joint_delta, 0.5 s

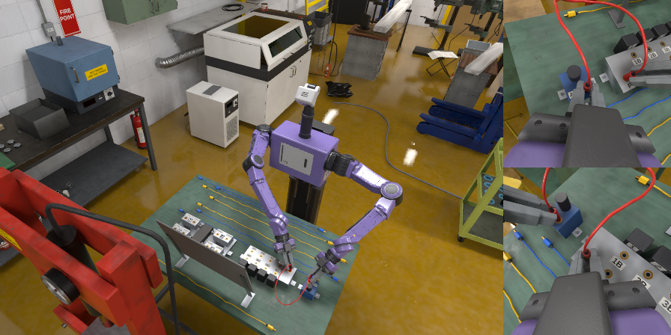R joints 94 -17 57 52 -70 -26 23, 588 241 914, 40 58 -71, 82 -57 0, 15. L joints 115 73 43 100 -71 -26 -7, 592 358 928, 62 -32 -71, -48 -88 -2, 15. Torso joints 767. Base. Camera 1423 555 2244, -64 -42 -64, -56 83 2

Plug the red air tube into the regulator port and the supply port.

R469488513460522473466485 L477481501479525504478486 T498 B500500500
